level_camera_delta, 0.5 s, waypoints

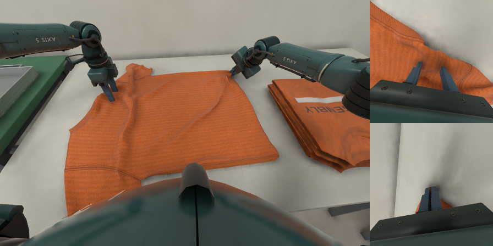R 221 381 625, -19 77 61, 60 58 -55, 4. L -277 377 466, 1 100 -1, -8 1 100, 46. Base. Head 3 50. Camera 1201, 0 77 64, 100 0 0

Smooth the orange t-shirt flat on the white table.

R500500500500500500497 L501510500 B500500500 E500499
